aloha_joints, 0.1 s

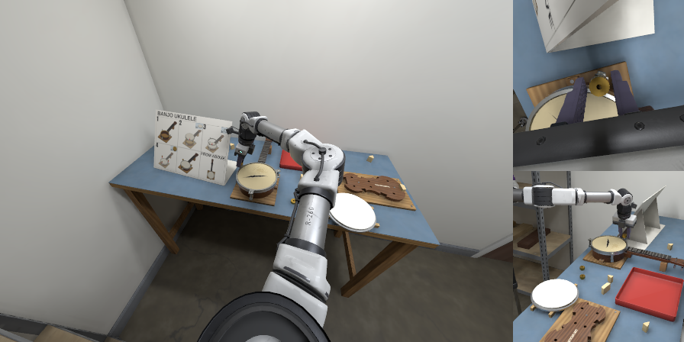R joints 25 100 -101 67 -66 72 139, 884 144 94, 5 25 -97, 98 -18 0, 32. Torso joints 659. Base. Camera 254 8 599, 75 7 -66, 9 -100 0
[0.436, 1.754, -1.765, 1.171, -1.156, 1.264, 2.423, 0.29, 0.659, 0.000, 0.000, 0.000]

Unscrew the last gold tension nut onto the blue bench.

[0.461, 1.806, -1.817, 1.267, -1.186, 1.164, 2.805, 0.00, 0.659, 0.000, 0.000, 0.000]
